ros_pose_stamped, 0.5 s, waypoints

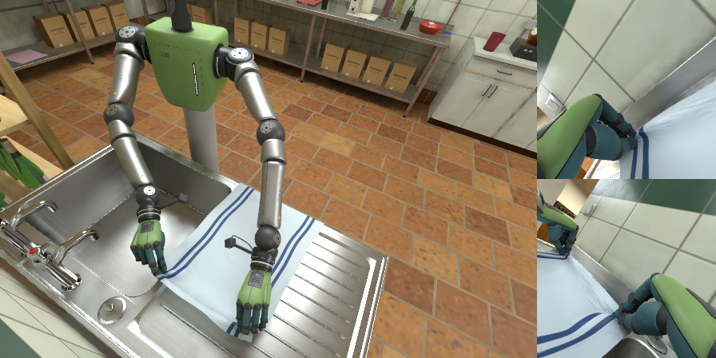R 753 229 332, 56 40 -73, 66 32 68, 0, tips 14 42 125, 23 47 125, 6 54 126, -10 43 56, -22 42 51. L 832 496 340, 65 10 -76, -76 6 -64, 0, tips 14 -38 125, 21 -50 125, 4 -50 126, -12 -46 122, -28 -49 109. Camera 980 527 1041, -68 -10 -73, -24 97 10
right_pose: {position: {x: 0.7525, y: 0.2288, z: 0.3324}, orientation: {x: 0.475, y: 0.799, z: 0.338, w: 0.149}}
right_gripper: {position: 0.0000}
right_thumb: {thumb_x: 0.0136, thumb_y: 0.0425, thumb_z: 0.1251}
right_index: {index_x: 0.0232, index_y: 0.0467, index_z: 0.1245}
right_middle: {middle_x: 0.0063, middle_y: 0.0536, middle_z: 0.1260}
right_ring: {ring_x: -0.0103, ring_y: 0.0426, ring_z: 0.0564}
right_little: {little_x: -0.0218, little_y: 0.0417, little_z: 0.0511}
left_pose: {position: {x: 0.8321, y: 0.4962, z: 0.3400}, orientation: {x: -0.654, y: 0.671, z: -0.204, w: 0.283}}
left_gripper: {position: 0.0000}
left_thumb: {thumb_x: 0.0144, thumb_y: -0.0381, thumb_z: 0.1252}
left_index: {index_x: 0.0212, index_y: -0.0496, index_z: 0.1254}
left_middle: {middle_x: 0.0043, middle_y: -0.0495, middle_z: 0.1257}
left_ring: {ring_x: -0.0124, ring_y: -0.0465, ring_z: 0.1219}
left_little: {little_x: -0.0281, little_y: -0.0494, little_z: 0.1087}

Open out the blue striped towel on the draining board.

right_pose: {position: {x: 0.7469, y: 0.2307, z: 0.3206}, orientation: {x: 0.477, y: 0.796, z: 0.340, w: 0.152}}
right_thumb: {thumb_x: 0.0156, thumb_y: 0.0525, thumb_z: 0.1211}
right_index: {index_x: 0.0222, index_y: 0.0447, index_z: 0.1235}
right_middle: {middle_x: 0.0063, middle_y: 0.0476, middle_z: 0.1230}
right_ring: {ring_x: -0.0102, ring_y: 0.0424, ring_z: 0.0559}
right_little: {little_x: -0.0212, little_y: 0.0409, little_z: 0.0519}
left_pose: {position: {x: 0.8265, y: 0.4990, z: 0.3281}, orientation: {x: -0.655, y: 0.670, z: -0.203, w: 0.284}}
left_thumb: {thumb_x: 0.0166, thumb_y: -0.0595, thumb_z: 0.1173}
left_index: {index_x: 0.0195, index_y: -0.0392, index_z: 0.1206}
left_middle: {middle_x: 0.0041, middle_y: -0.0439, middle_z: 0.1226}
left_little: {little_x: -0.0280, little_y: -0.0493, little_z: 0.1087}
